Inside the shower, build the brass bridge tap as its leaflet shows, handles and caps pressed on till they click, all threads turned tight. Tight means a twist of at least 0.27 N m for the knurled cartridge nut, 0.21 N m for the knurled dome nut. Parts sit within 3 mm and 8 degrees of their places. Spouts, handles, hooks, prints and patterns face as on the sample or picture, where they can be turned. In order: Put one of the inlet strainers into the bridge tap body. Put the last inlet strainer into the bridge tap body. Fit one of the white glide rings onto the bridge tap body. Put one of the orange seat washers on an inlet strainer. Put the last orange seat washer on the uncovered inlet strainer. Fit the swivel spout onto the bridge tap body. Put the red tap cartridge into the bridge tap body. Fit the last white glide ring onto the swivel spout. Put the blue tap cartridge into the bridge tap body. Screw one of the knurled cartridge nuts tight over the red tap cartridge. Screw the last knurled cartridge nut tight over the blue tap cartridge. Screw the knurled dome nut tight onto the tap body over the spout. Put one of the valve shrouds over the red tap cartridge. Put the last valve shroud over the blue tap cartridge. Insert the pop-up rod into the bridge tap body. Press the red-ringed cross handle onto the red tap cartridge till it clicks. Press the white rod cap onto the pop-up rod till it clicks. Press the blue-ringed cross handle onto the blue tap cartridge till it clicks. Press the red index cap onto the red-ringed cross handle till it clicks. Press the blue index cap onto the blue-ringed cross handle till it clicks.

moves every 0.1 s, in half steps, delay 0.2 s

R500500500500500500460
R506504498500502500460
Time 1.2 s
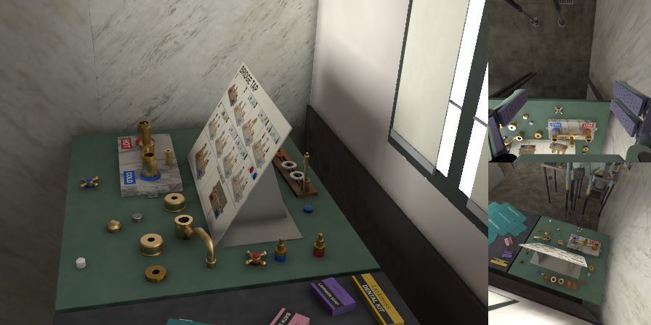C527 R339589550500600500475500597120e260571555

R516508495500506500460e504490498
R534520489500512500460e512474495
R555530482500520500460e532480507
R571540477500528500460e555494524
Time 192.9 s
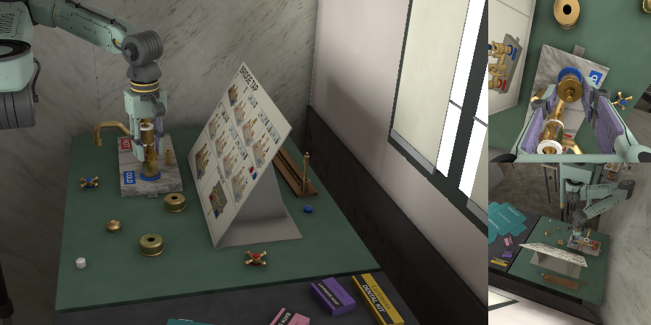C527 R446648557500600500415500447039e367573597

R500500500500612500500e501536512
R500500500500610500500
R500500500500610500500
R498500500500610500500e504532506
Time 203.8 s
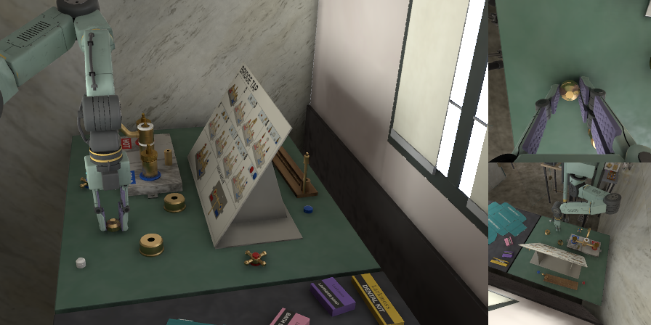C527 R434665507500600500594500535030e405576589

R500464542500426500500
R502464548500422500500
R502466548500422500500
R502468550500422500500e441506517
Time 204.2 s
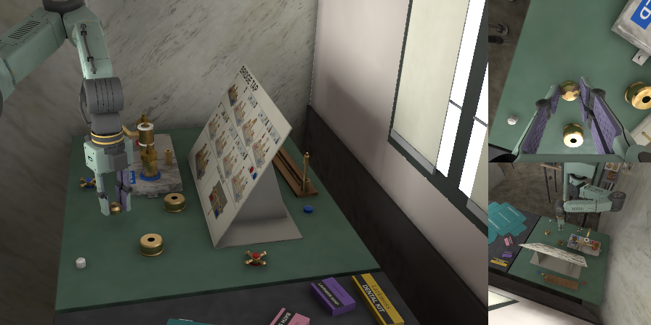C527 R434658514500600500571500571030e395576593

R502468550502422500500e443508516
R502470552500422500500e442492507
R502470550500424500500e442474499
R502470550500424502500e450500506
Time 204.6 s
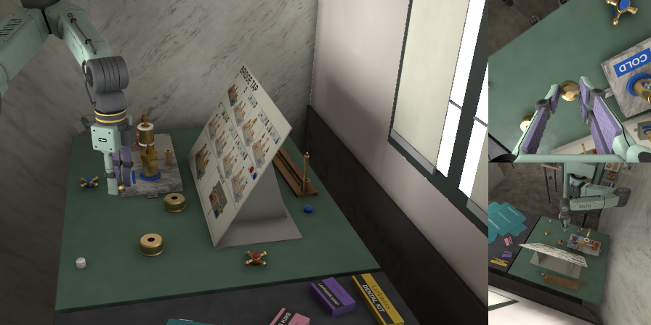C527 R434651524500600500522500598030e381576596

R502470552500422500500e454510506
R502474550500424500500
R502472552502422500500
R504472552502422500500e464504500
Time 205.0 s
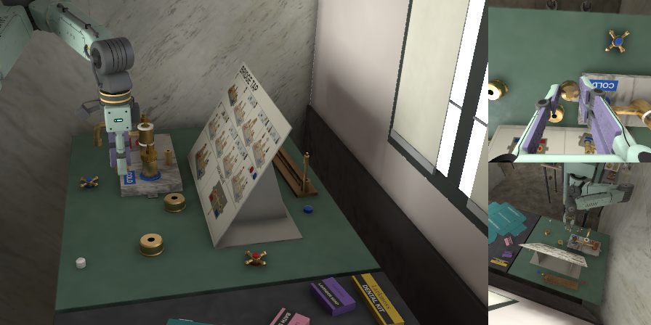C527 R435645535500600500467500594030e370575597

R506472554500422500500e466508501
R506476552500424500500
R506478554500424500500e472494495
R508480552500424500500e478510501
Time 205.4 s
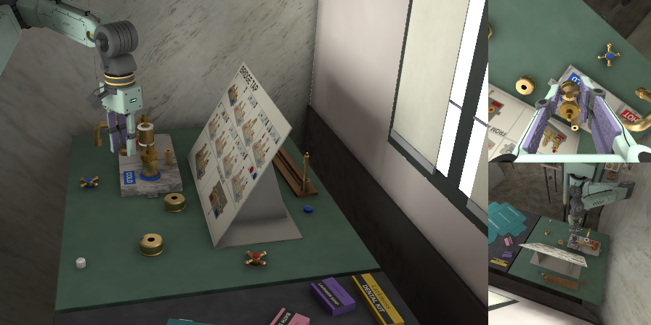C527 R436639546500600500421500562030e361574597

R508480554500422500500
R508480554502424500500
R510480554502424500500e488502499
R510482554500422500500e492508502
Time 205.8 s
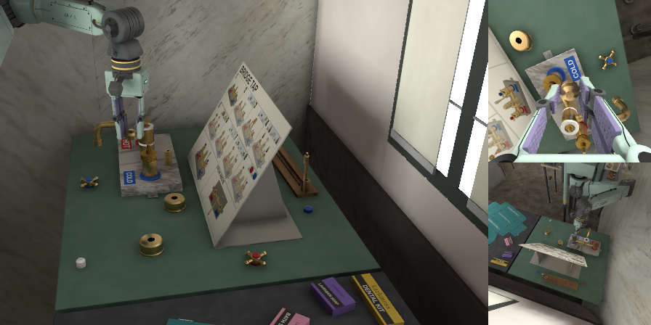C527 R437635558500600499400500510030e355574597

R510484556500422500500
R509486558502422500500
R510488554502426500500
R508498546500434500500
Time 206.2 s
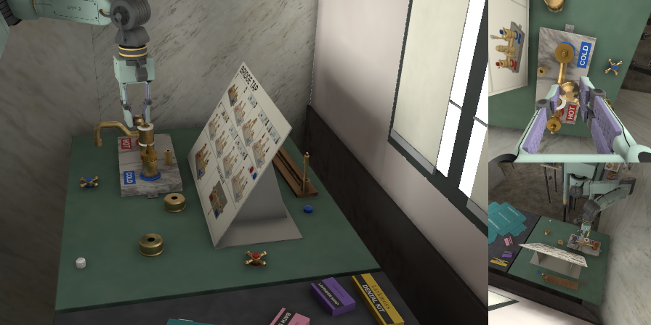C527 R439631569500600500411499455030e353573596

R507508534500450500500e496486494
R503516518502472498500
R502518506
R498512500
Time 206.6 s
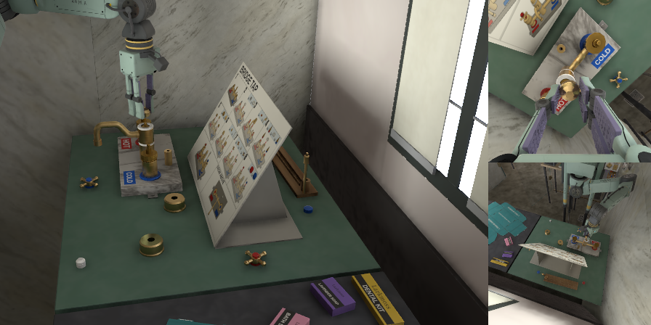C527 R441630579499600500440499420030e352569595

hold
R500500500
hold
hold
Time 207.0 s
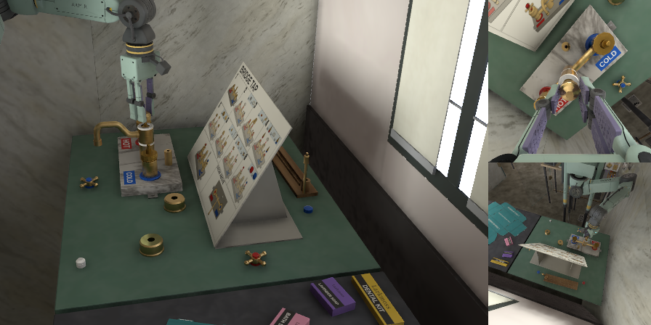C527 R441633580500600501444501417030e351570595

R502506502
R502512502
R502518502
R500518500
R500514500
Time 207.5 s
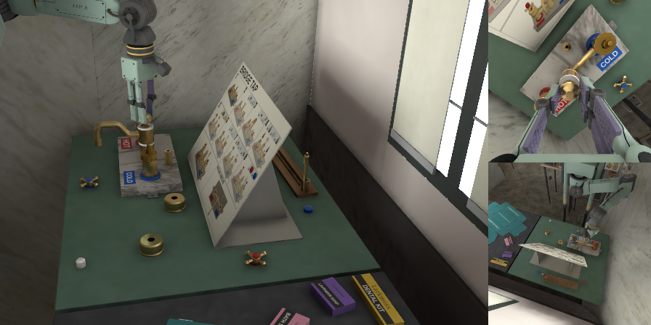C527 R441634580500600501444501417030e352570595

R500506500
hold
hold
R502500500500546500500e502514506
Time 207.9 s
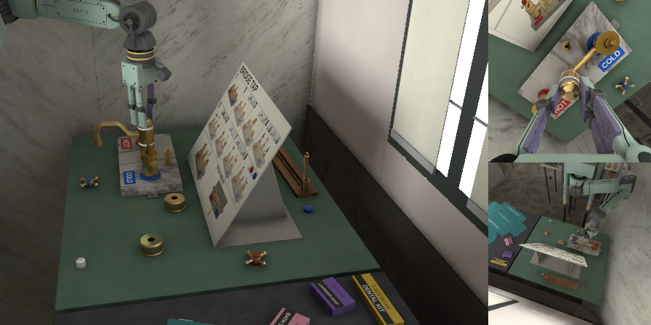C527 R441637580500600500444500417030e352572595

R502500500500592500500
R502500500500614500500e503536512
R502500500500616500500
R502500500500616500500e506534510
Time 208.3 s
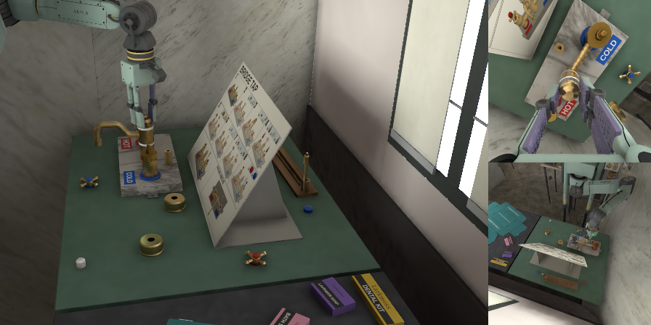C527 R441637580500600500421500438030e352575597

R502500500500618500500
R502500500500616500500e508532508
R502500500500614500500
R502500500500618500500e508530506
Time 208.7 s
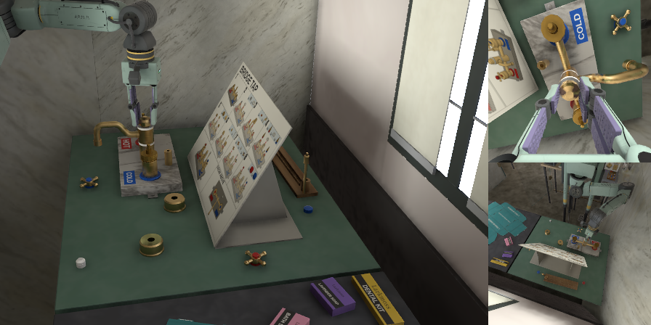C527 R441637580500600500401500517030e353582599

R502500500502616500500
R502500500502618500500e508524504
R502500500502614500500
R502500500502616500500e502494500
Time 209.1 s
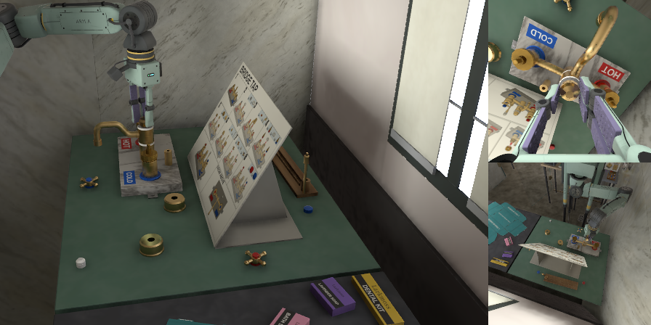C527 R441637580500600500446500584030e354589600

R502500500502618500500e500486498
R502500500502618500500
R502500500502616500500e504510502
R502500500500614500500e498484498
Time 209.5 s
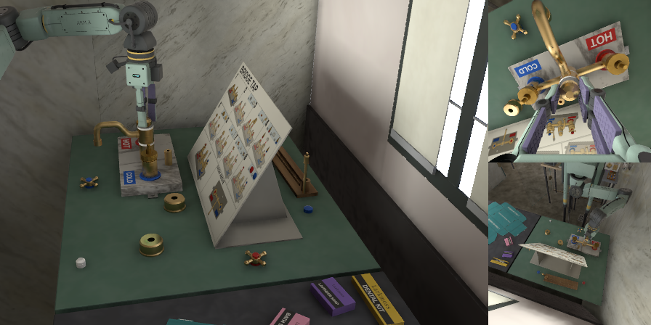C527 R441637580500600500525500597030e354590600

R502500500500614500500e498490500
R502500500500616498500e502512502
R502500500500618500500e502500500
R502500500500616500500e498486498
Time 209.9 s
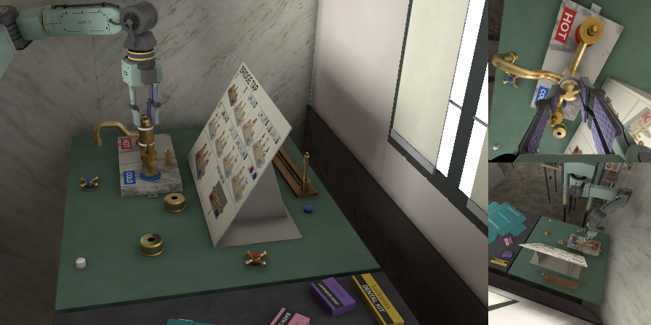C527 R441637580499600500588501548030e354590600

R502500500500616498500
R502500500500616500500e502518504
R502500500500616500500e500490498
R502500500500616500500e498486498
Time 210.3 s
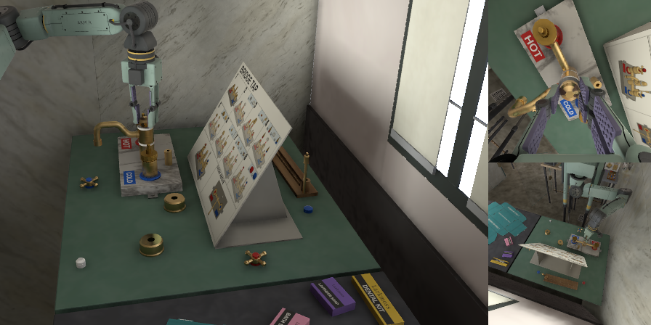C527 R441637580500600500595500468030e354591600

R502500500500616500500e500506502
R502500500500614500500e504522504
R502500500500610500500
R502500500500572500500
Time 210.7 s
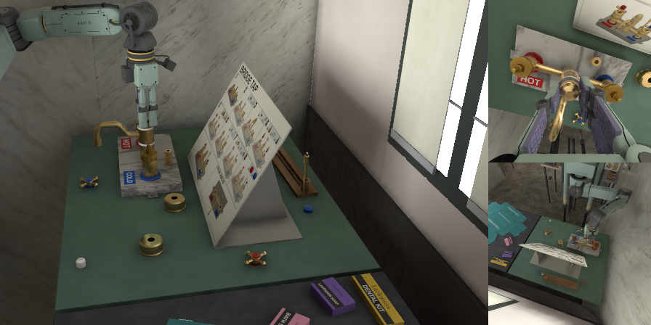C527 R441637580500600500540501408030e354591600

Re502502500
hold
hold
R500500500500500500500
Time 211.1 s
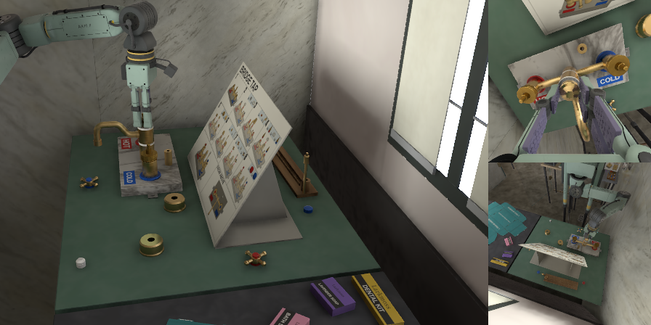C527 R441637580500600500489500401030e355594601

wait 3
R500500500500500500510
R500500500500500500508
hold
hold
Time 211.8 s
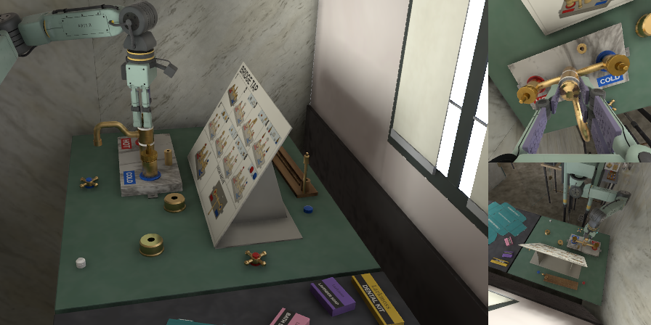C527 R441637580500600500488500401031e355594601

R500500500500496500500
R502500500500464500500
R502502500500422500500e498484498
R502502500500396500500
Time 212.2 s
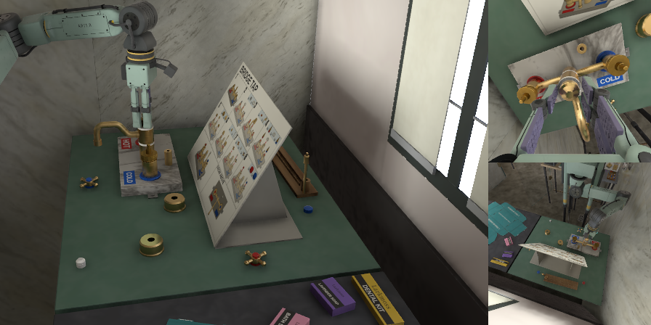C527 R441637580500600500489500401038e355594601

R500500500500390500500e494472496
R500500500500390500500
R498500500500388500500e494468494
R500500500500392498500
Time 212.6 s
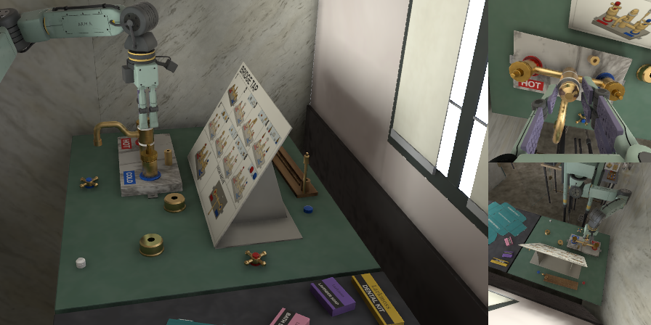C527 R441637580500600500543501410038e355590600

R500500500500390498500e492472494
R500500500500392500500
R500500500500390500500e496466492
R500500500500392500500
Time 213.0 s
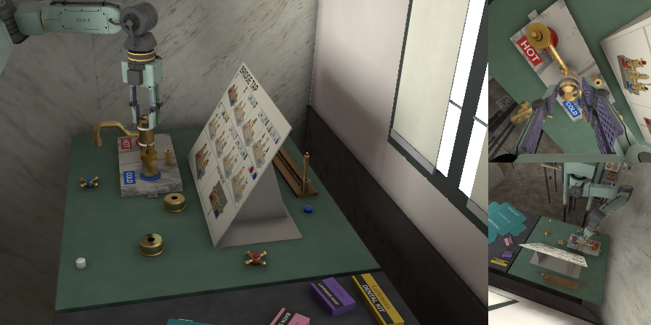C527 R441638580500600500597500477038e353584599

R500498500500392500500e494464490
R500500500500392500500
R500500500500390500500e496468490
R500500500500390498500e496494498
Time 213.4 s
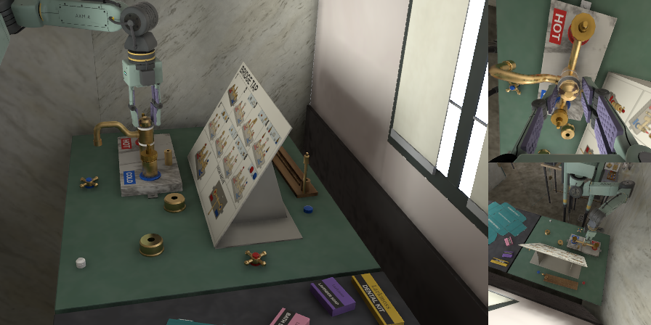C527 R441637580500600500585500553038e353578597

R500500500500390498500
R500500500500392500500e498498500
R500500500500392500500e500504502
R500500500500390500500
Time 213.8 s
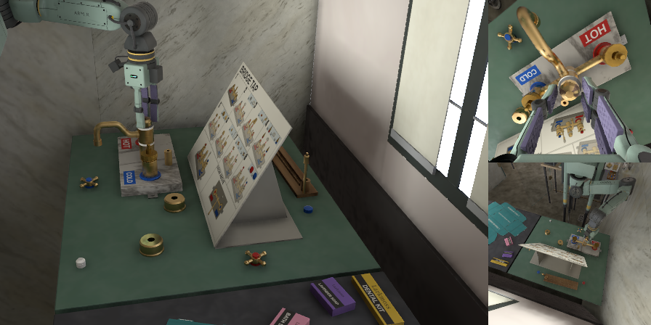C527 R441638580500600500521500598038e352574596

R500500500500388500500e500502500
R500500500500390500500
R500500500500390498500e498502500
R500498500500390500500e500510504
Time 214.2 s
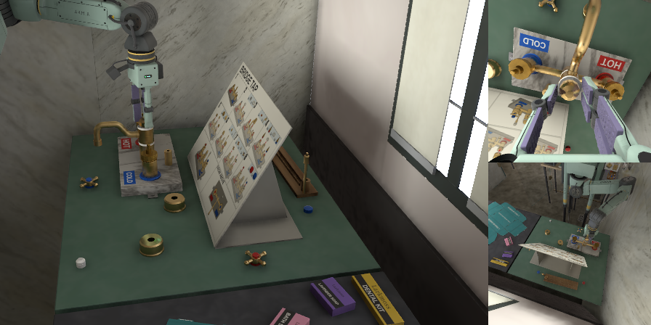C527 R441637580499600501446499584038e353574596

R500500500500388500500
R502502500500392500500e500502502
R500500500500390500500e498504502
R500500500500392498500
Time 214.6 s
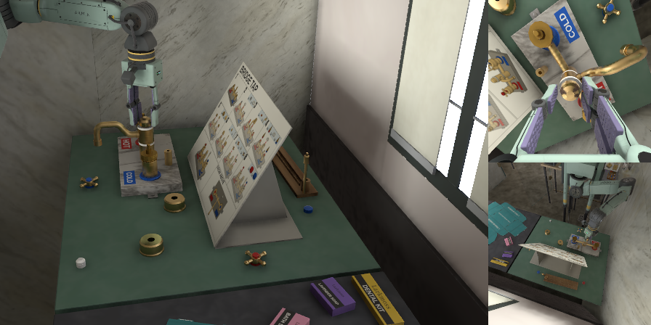C527 R441637580499600500402499521038e353574596

R500500500500390500500
R500498500500388500500e500490496
R500500500500394500500
R500500500500426500500
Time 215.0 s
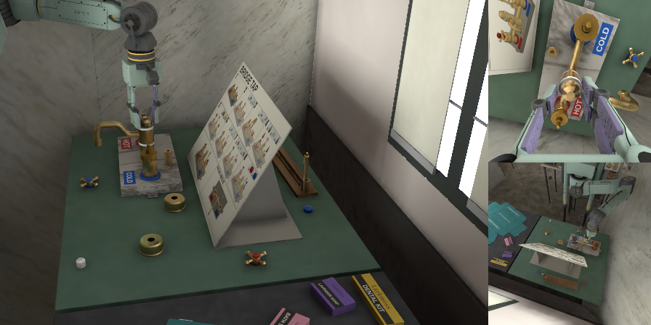C527 R441637580500600500417500444038e352573596

hold
R500500500500494500500
R500500500500500500484
R500500500
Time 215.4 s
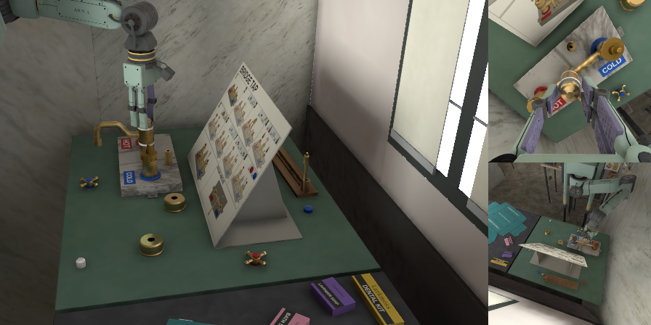C527 R441637580499600500456500410038e353571595

hold
hold
hold
hold
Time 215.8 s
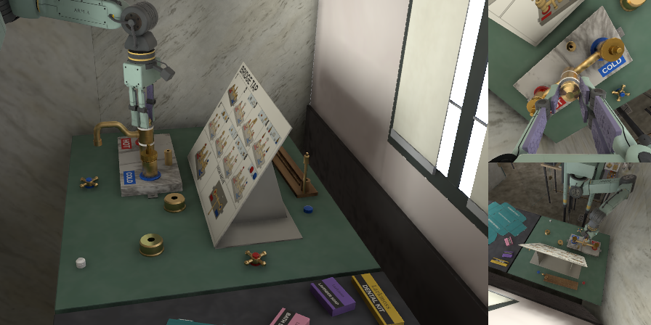C527 R441637580499600500456500410030e353571595

hold
hold
hold
R500500500500500500490
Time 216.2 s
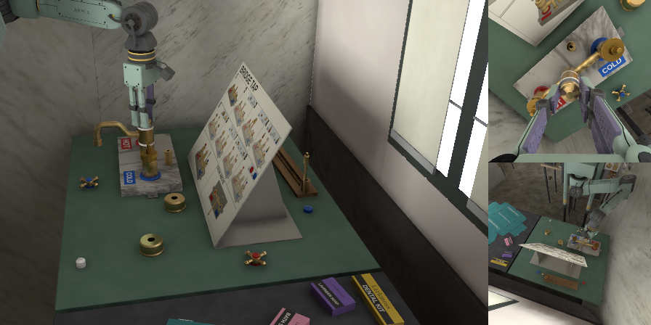C527 R441637580499600500456500410030e353571595

hold
hold
hold
hold
hold
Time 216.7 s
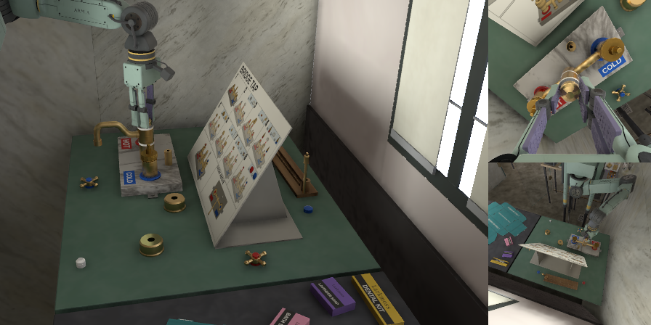C527 R441637580499600500456500410030e353571595

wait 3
R498500500500544500500
R498500500500588500500
R498500500500610500500e499540514
R500500500500612500500
R500500500500610500500e502532510
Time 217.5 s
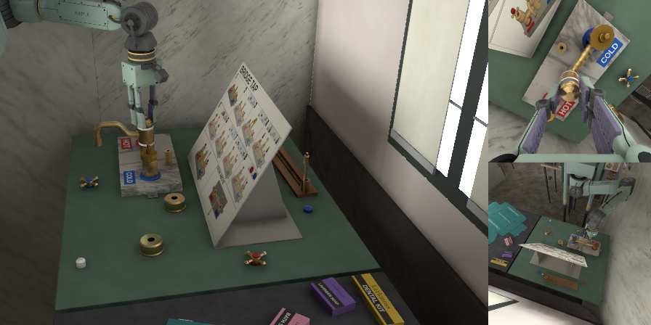C527 R441637580500600500424500435030e353575596

R500500502500612500500
R500500502500610500500e502526506
R500500502500612500500
R500500502500610500500
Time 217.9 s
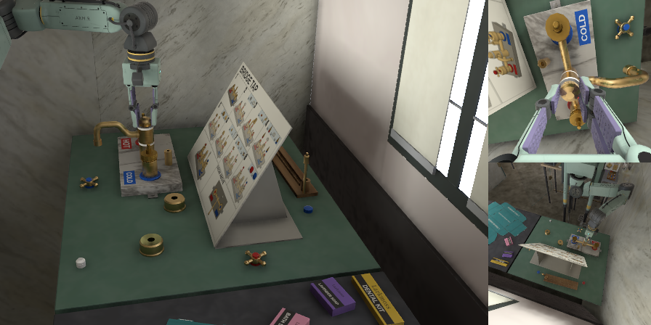C527 R441637580500600500400500509030e353582599

R500500502500608500500e504530506
R502500502500610500500
R502500502500612500500e506524504
R502500502500610500500e504514502
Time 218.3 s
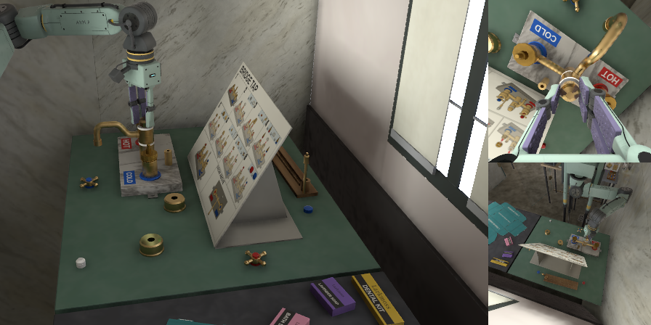C527 R441637580500600500437500577030e354588600

R502500502500610500500e500488498
R502500502500612500500e500488498
R502500500500610500500
R504500500500612500500e504500500
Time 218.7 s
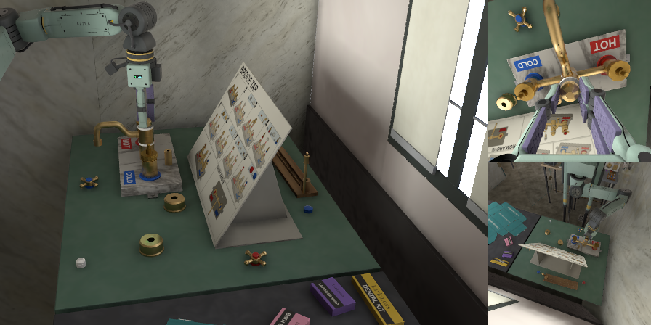C527 R441638580500600500511500599030e354591600

R504500500500610500500e500484498
R504500500500612500500
R502500500500612500500e506514502
R502500498500610500500e500496500
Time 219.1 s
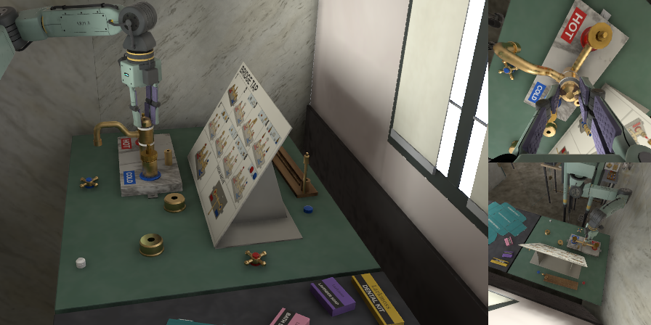C527 R441638580500600500572500570030e354590600

R502500498500612500500e498484498
R502500498500610500500
R502500498500610500500e506514502
R502500498500612500500e500486498
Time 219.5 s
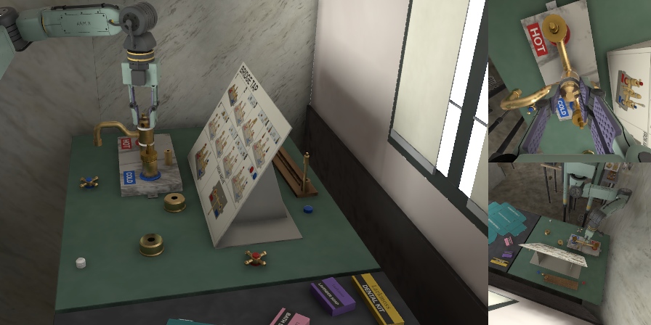C527 R441638580500600500599500486030e354590600

R502500498500612500500e498484498
R500500498500612500500
R500500498500610500500e506520504
R500500498500612500500
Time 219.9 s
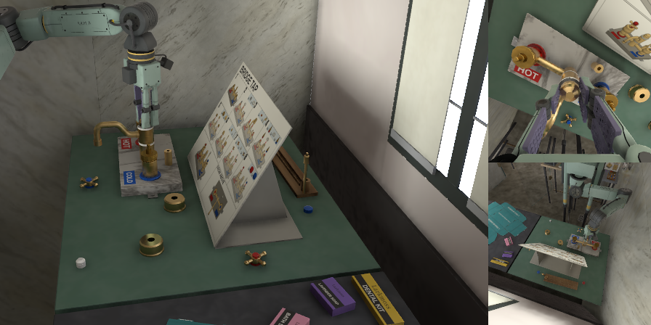C527 R441638580500600500560500420030e354590600

R500500498500602500500e506518502
R500500498500568500500
hold
hold
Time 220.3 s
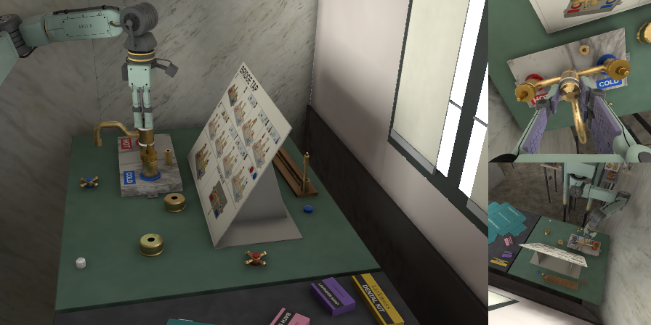C527 R441638580500600500489500401030e355595601

R498500500500500500500
hold
hold
R500500500500500500510
R500500500500500500508
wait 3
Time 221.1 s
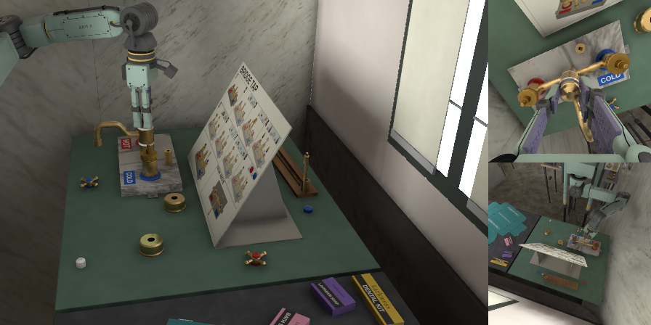C527 R441638580500600500484500401030e355595601

hold
R500500500500492500500
R500500500500454500500
R500500500500414500500e494480498
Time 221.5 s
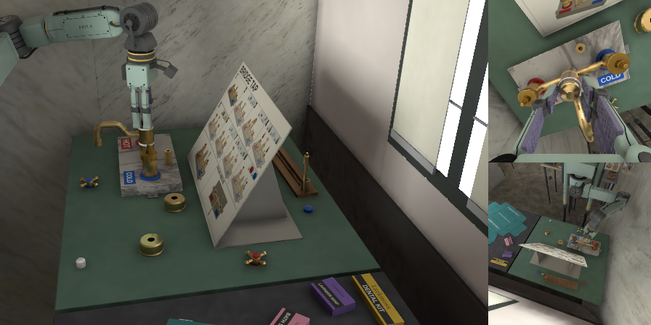C527 R441638580500600500484500401038e355595601

R500500500500394500500
R498498500500392500500e494474496
R500500500500390500500
R500500500500386500500e496468494
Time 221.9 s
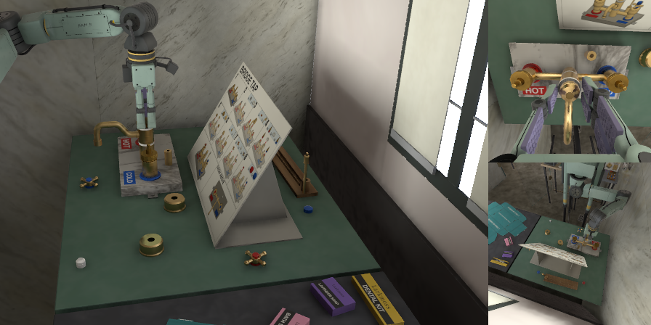C527 R441638580500600500534500406038e355592601

R500500500500388500500
R498500500500390500500e492470494
R500500500500390500500
R500498500500390500500e496466492
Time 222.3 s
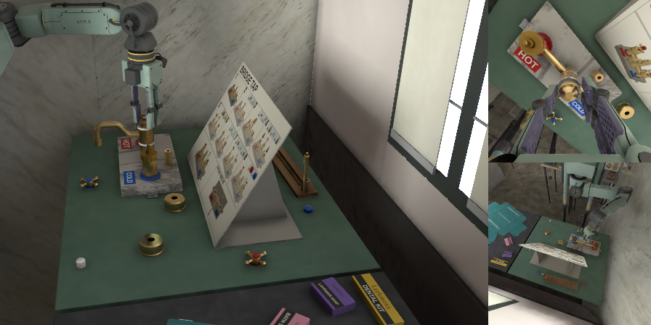C527 R441638580500600500591500459038e354587600

R500500500500388500500
R500500500500390500500e496464490
R500500500500388500500
R500500500500388500500e497462488
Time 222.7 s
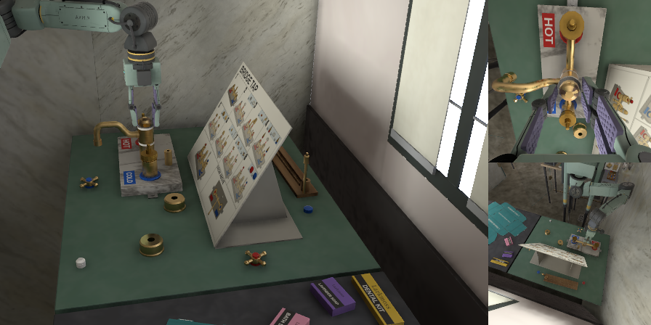C527 R441638580500600500594500535038e353580598

R500500500500386500500e498482494
R500498500500388500500e500498500
R500500500500388500500
R500500500500388500500e500500500
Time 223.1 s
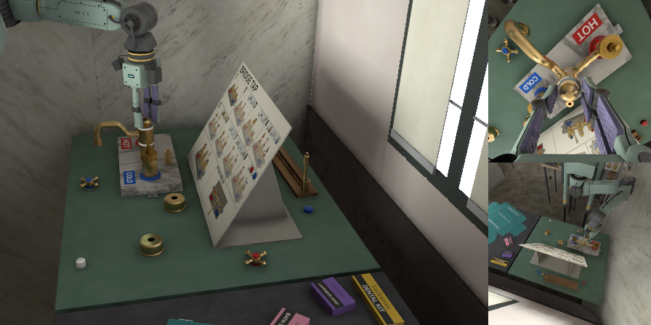C527 R441638580499600500539500592038e352574596

R500500500500388500500
R500500500500388498500e498496498
R500500500500388500500e500506502
R500500498500390500500
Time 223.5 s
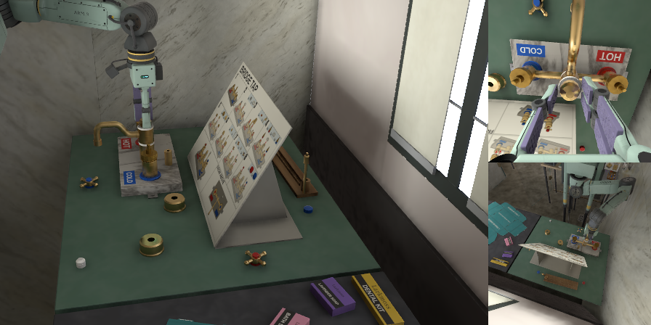C527 R441638580500600500462500592038e352574596

R502500500500390500500e502510504
R500500500500390500500
R500502500500388500500e500500500
R500500500500390500500e500504500
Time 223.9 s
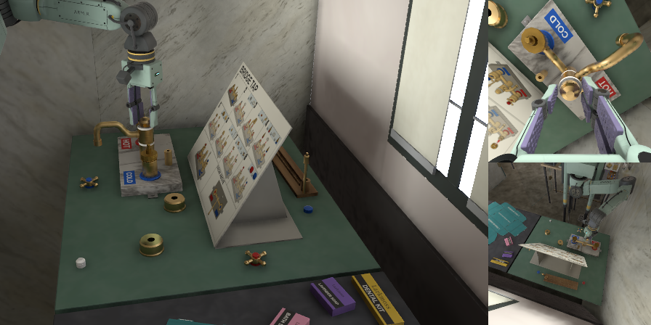C527 R441637580500600500407500537038e352574596

R500500500500392500500
R500500500500392500500
R500500500500390500500
R500500500500396500500e499462486
